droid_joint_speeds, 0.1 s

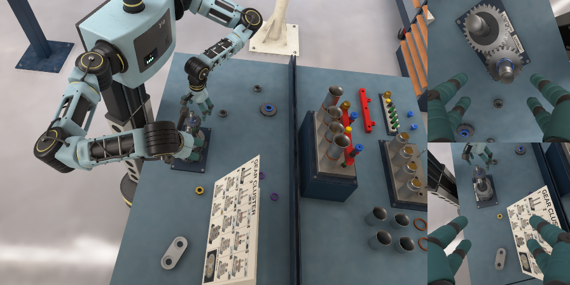R joints 81 72 -56 97 121 -106 26, 420 -291 1356, -10 50 -86, 98 19 0, 79, tips 19 -48 131, 19 48 131, -19 48 131, -19 -48 131. L joints 69 27 -97 129 64 -89 96, 263 28 1081, 0 -1 -100, -99 15 0, 80, tips 18 49 131, 19 -48 131, -19 -48 131, -19 49 131. Torso joints 926. Base. Camera 711 -687 2113, -25 49 -83, 87 50 3

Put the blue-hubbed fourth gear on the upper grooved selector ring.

[-0.01, 0.01, 0.00, 0.00, 0.00, 0.00, -0.01, 0.29, 0.000, 0.000, 0.000, 0.000, 0.000, 0.000, 0.000, 0.000, 0.000, 0.000, 0.000, 0.000, 0.01, 0.89, 0.10, 0.04, 0.03, 0.25, 0.36, 0.19, 0.000, 0.000, 0.000, 0.000, 0.000, 0.000, 0.000, 0.000, 0.000, 0.000, 0.000, 0.000, 0.002, 0.000, 0.000, 0.00]
